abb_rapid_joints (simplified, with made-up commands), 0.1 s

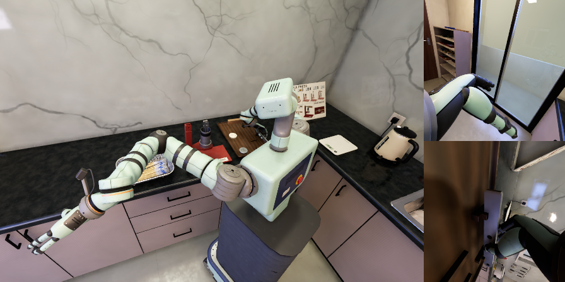R joints 83 58 -127 63 -113 126 -121, 353 -472 33, -73 29 -62, -38 -93 0, 4, tips 14 30 104, 19 46 106, 4 47 106. L joints 98 33 87 119 -29 -81 29, 244 707 397, 67 47 -57, 58 -82 0, 81, tips 13 10 103, 18 -89 104, 3 -90 105. Torso joints 263. Base. Camera -205 583 918, 55 -53 -64, -67 -74 5
T_ROB_R: MoveAbsJ [83.4,58.4,-126.7,63.2,-112.8,126.3,-121.2], v10, fine, tool0;
T_ROB_R: g_MoveTo 3.9;
T_ROB_R: Set_thumb [13.6,29.8,104.3];
T_ROB_R: Set_index [18.8,45.9,106.0];
T_ROB_R: Set_middle [4.3,46.8,106.0];
T_ROB_L: MoveAbsJ [98.0,33.0,86.7,119.4,-28.5,-81.5,29.3], v10, fine, tool0;
T_ROB_L: g_MoveTo 80.6;
T_ROB_L: Set_thumb [12.7,10.3,103.3];
T_ROB_L: Set_index [17.8,-89.0,104.3];
T_ROB_L: Set_middle [3.4,-89.5,105.3];
Set_torso [262.6];
Set_base [0.0,0.0,0.0];

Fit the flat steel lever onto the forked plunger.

T_ROB_R: MoveAbsJ [86.3,59.8,-127.8,65.6,-112.5,128.6,-122.0], v150, fine, tool0;
T_ROB_R: g_MoveTo 0.0;
T_ROB_R: Set_thumb [16.8,58.4,89.6];
T_ROB_R: Set_index [15.4,24.1,95.0];
T_ROB_R: Set_middle [4.3,35.2,99.8];
T_ROB_L: MoveAbsJ [98.0,33.1,86.8,119.4,-28.4,-81.5,29.2], v10, fine, tool0;
Set_base [0.0,-0.1,0.0];
